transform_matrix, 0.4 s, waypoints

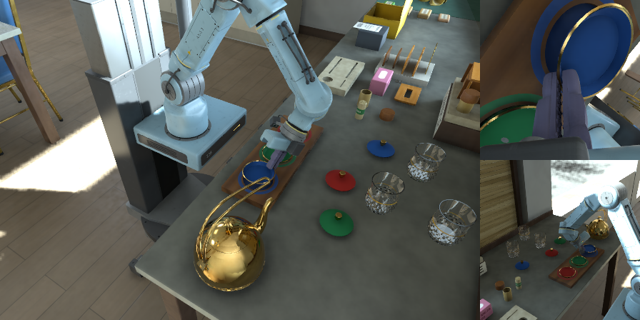R 463 -131 51, -25 -47 -84, -40 -74 54, 3. Camera 721 -728 660, -38 63 -68, 85 52 1
matrix: 0.881 -0.401 -0.250 0.463 -0.473 -0.743 -0.473 -0.131 0.004 0.535 -0.845 0.051; gripper: 0.003

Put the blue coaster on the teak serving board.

matrix: 0.885 -0.390 -0.253 0.464 -0.465 -0.749 -0.471 -0.131 -0.006 0.535 -0.845 0.032; gripper: 0.018
